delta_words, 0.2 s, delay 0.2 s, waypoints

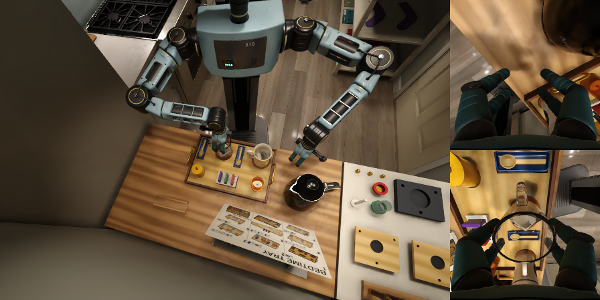R -94 901 423, 0 100 0, 26 0 96, 72, tips 19 -45 131, 19 43 132, -19 43 132, -19 -45 131. L 262 929 345, -6 100 -6, -72 -8 -69, 47, tips 19 32 130, 19 -31 131, -19 -31 131, -19 31 131. Base. Camera 1035, -8 92 39, 100 9 0

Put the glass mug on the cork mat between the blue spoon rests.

R left 1 down 1 near 1 tipaway 0 close 14t499529496i502455488m502456488r502545489 L right 0 tipaway 0 open 1t500499500i500500500m500500500r500500500 B500500500
